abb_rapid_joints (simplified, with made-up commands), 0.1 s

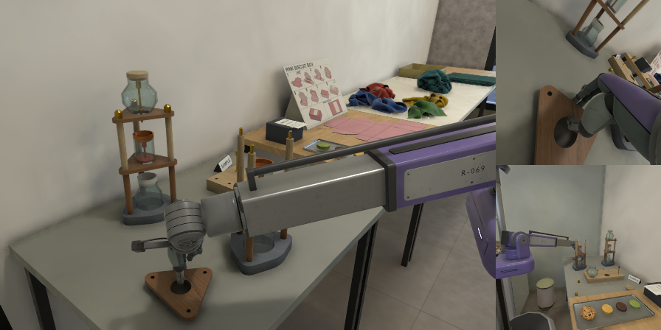R joints -30 79 235 -39 -80 95, 734 263 28, 2 -2 -100, 53 -85 2, 27, tips 15 23 122, 24 65 123, 7 65 123, -8 29 66, -17 31 57. Torso joints 602. Base. Camera 355 849 587, 32 -86 -40, -93 -36 2
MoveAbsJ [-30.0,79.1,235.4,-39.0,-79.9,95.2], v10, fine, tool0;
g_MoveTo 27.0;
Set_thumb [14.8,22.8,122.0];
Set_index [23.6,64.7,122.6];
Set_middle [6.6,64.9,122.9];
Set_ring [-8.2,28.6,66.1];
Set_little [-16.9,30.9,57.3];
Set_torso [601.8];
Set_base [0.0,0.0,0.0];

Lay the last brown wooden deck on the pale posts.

MoveAbsJ [-30.0,79.9,234.1,-39.0,-80.5,94.7], v60, fine, tool0;
g_MoveTo 12.0;
Set_thumb [16.2,37.7,118.2];
Set_index [22.8,58.3,121.2];
Set_middle [6.0,58.4,120.2];
Set_ring [-8.2,28.6,63.5];
Set_little [-16.5,31.0,58.0];
Set_base [0.0,-0.2,0.0];
